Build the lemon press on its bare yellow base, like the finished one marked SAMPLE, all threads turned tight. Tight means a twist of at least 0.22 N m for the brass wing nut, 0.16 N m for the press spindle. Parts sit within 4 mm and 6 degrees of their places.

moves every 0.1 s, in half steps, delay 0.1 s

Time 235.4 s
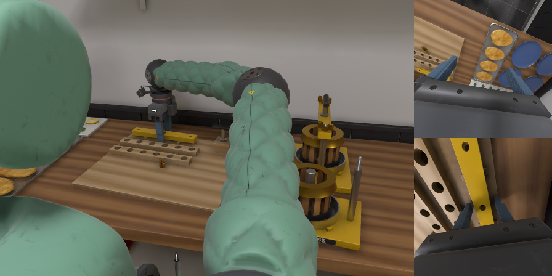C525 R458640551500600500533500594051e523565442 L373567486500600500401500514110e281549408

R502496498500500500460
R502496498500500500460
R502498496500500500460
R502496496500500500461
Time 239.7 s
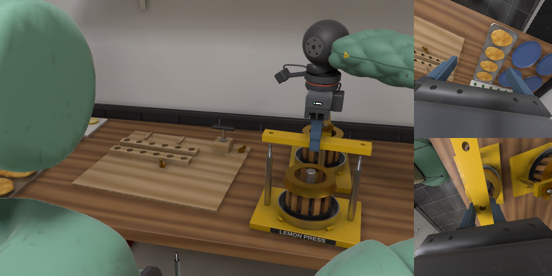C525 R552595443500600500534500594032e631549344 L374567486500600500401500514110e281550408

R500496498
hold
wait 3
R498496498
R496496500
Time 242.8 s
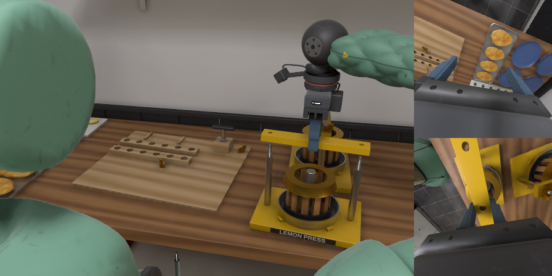C525 R552595443500600500534500594032e630549344 L374567486500600500401500514110e281550408

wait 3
R498498496
R498502496
R498504498
R498506498
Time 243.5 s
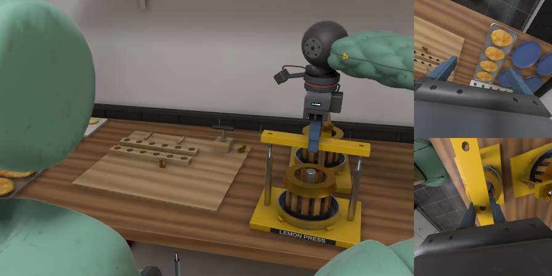C525 R552596443500600500534500594032e631549344 L374567486500600500401500514110e281550408

R498506498
R500506498
R500506498
R500506498
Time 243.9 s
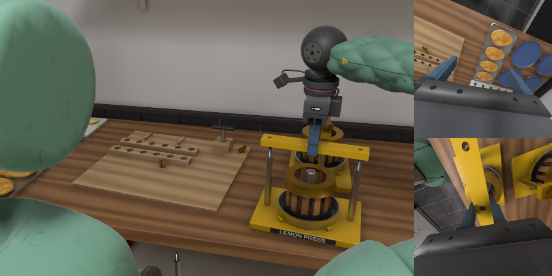C525 R552598443500600500534500594032e631550344 L374567486500600500401500514110e281550408

R498496498
hold
hold
hold
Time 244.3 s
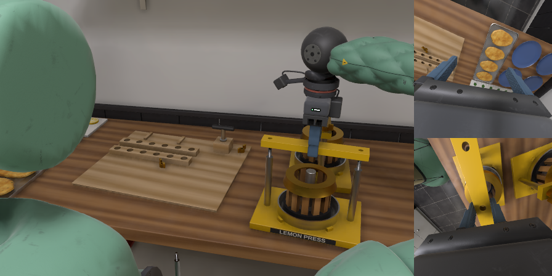C525 R552598443500600500534500594032e631550344 L374567486500600500401500514110e281550408

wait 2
R498486498
R498478498
R498478498
R498486498
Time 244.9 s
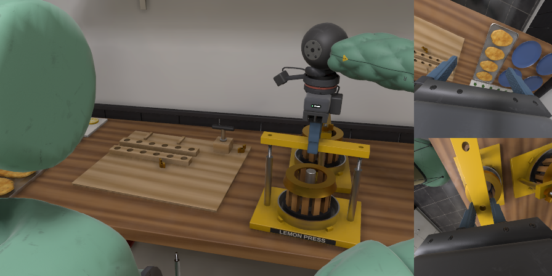C525 R552596443499600500534500594032e631550344 L374567486500600500401500514110e281550408

R500490498
hold
hold
hold
R498498498
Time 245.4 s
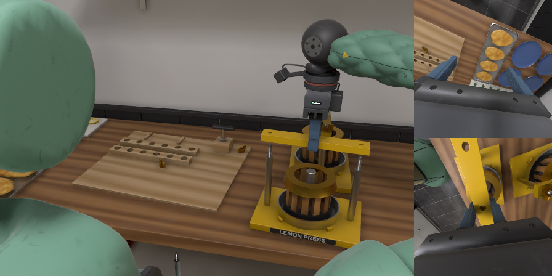C525 R552595443500600500534500594032e631550344 L374567486500600500401500514110e281550408

R498502498
R498504498
R500506498
R500506498
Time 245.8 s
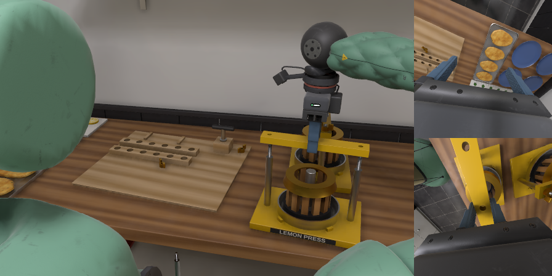C525 R551596443500600500534500594032e631550344 L374567486500600500401500514110e281550408

R500506498
R498506498
R498504498
R500496498
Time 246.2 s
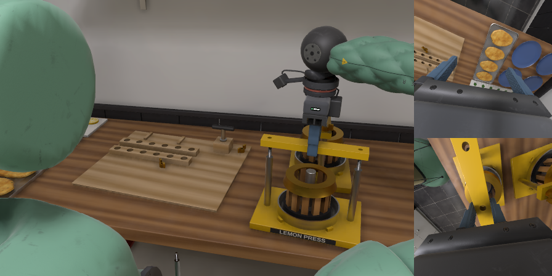C525 R552598443500600500534500594032e631551344 L374567486500600500401500514110e281550408

hold
hold
hold
hold
hold
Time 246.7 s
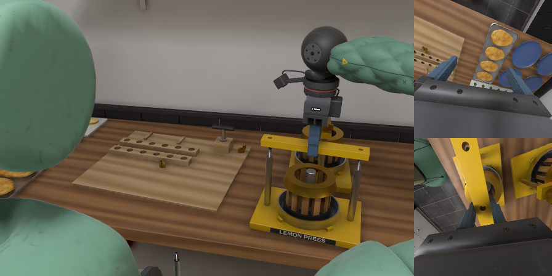C525 R552598443500600500534500594032e631551344 L374567486500600500401500514110e281550408

R498486498
R498478498
R498480498
R498488498
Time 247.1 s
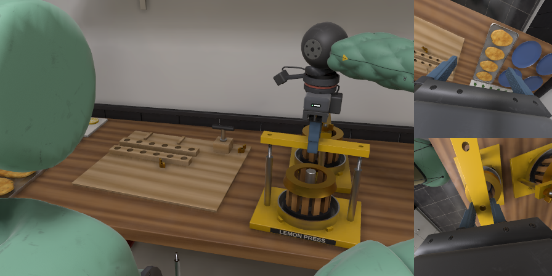C525 R552596443499600500534500594032e631550344 L374567486500600500401500514110e281550408

R500492498
R500492498
hold
hold
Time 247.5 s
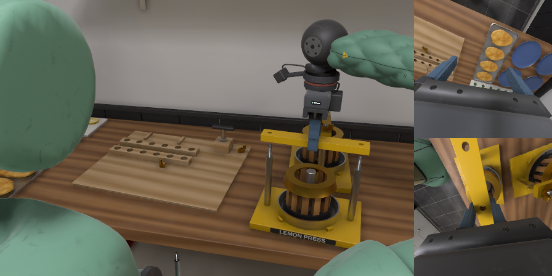C525 R552595443500600500534500594032e631550345 L374567486500600500401500514110e281550408

hold
R500498496
R502502496
R502504496
R500506496
R498506498
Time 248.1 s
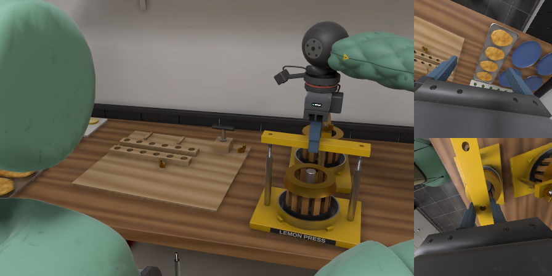C525 R552596443499600500534500594032e631551344 L374567486500600500401500514110e281550408

R498506498
R500504498
R500504498
R498506498
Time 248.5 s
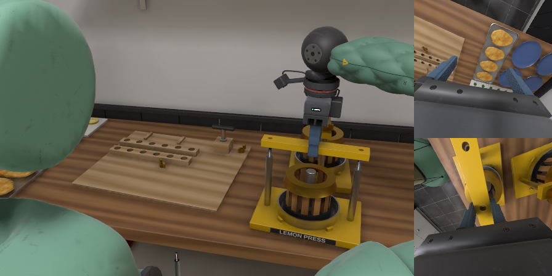C525 R552598443500600500534500594032e631552344 L374567486500600500401500514110e281550408

R498506498
R500506498
R500506498
R498506498
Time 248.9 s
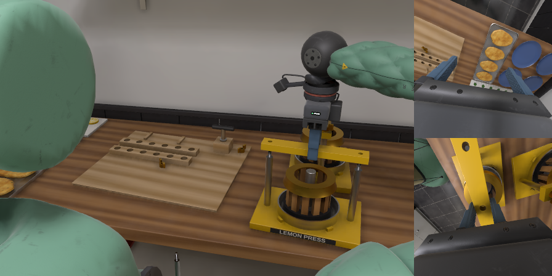C525 R552601443500600500534500594032e631553344 L374567486500600500401500514110e281550408

R498506498
R500506496
R500506496
R500504498
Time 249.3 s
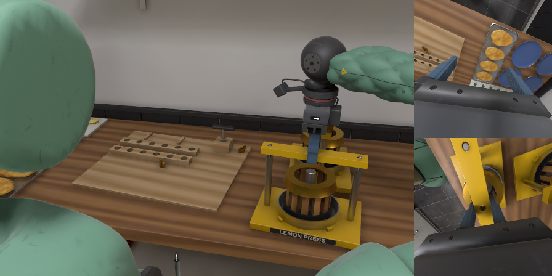C525 R552603443500600500534500594032e632554344 L374567486500600500401500514110e281550408

R498504498
R498506498e495494512
R498506498
R498502498
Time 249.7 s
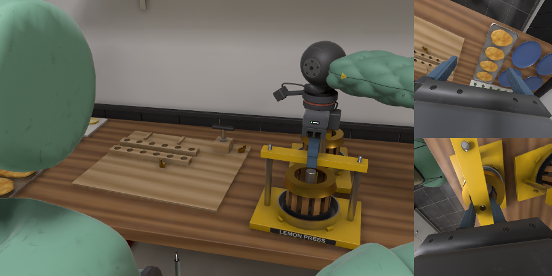C525 R552606443500600500534500594032e632553344 L374567486500600500401500514110e281550408

hold
hold
R500496498
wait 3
R498498498500500500514
hold
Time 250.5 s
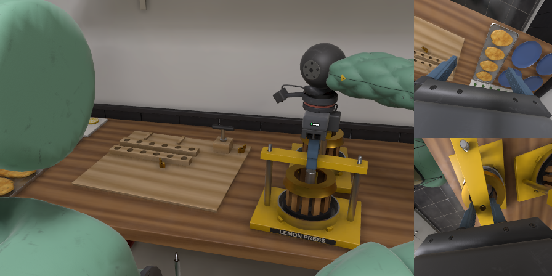C525 R552606443500600500534500594032e632554344 L374567486500600500401500514110e281550408

hold
hold
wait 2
R500472498
R500446500500500500504
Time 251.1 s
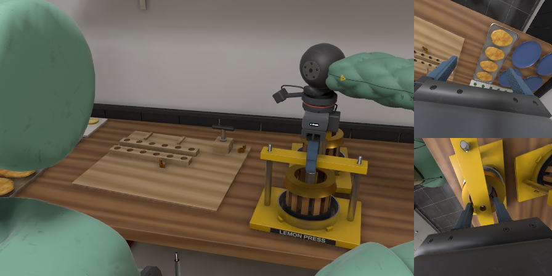C525 R552606443500600500534500594046e632554345 L374567486500600500401500514110e281550408

R493434514
R486442533500504500500
R475472561500508500500e469462567
R468508581500512498500e460468586
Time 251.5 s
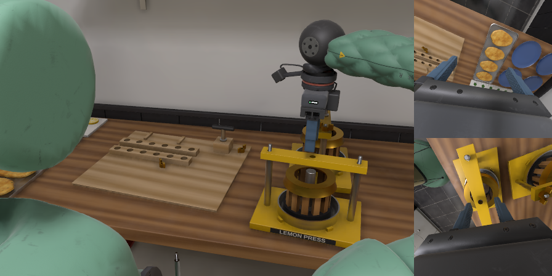C525 R550594447499600500535500594050e629549348 L374567486500600500401500514110e281550408

R463530594500514498500e455480598
R463542598500514500500e451492602
R461546602502514500500e447496604
R461546600502514500500e443502603
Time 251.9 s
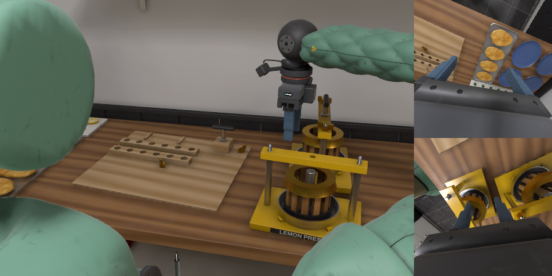C525 R542601470500600499546501589050e617543372 L373567486500600500401500514110e281550408

R463544598502514500500e439506601
R461546602502514500500e435512601
R461546602502514500500e431518599
R463546600502512500500e427522597
